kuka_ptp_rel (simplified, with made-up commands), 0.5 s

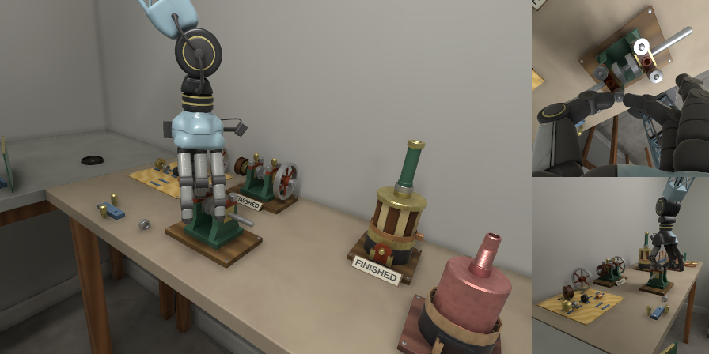R joints -27 35 -48 126 44 37 84, 560 -112 977, 0 0 -100, -73 -68 0, 12, tips 0 -21 158, 30 95 176, 0 14 160, -30 95 176. Torso joints 566. Base. Camera 68 -464 1253, 87 35 -36, 40 -91 9

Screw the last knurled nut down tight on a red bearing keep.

PTP_REL {A1 -8.00, A2 4.14, A3 -9.46, A4 3.03, A5 14.49, A6 0.58, A7 41.59}
GRIP(0.0)
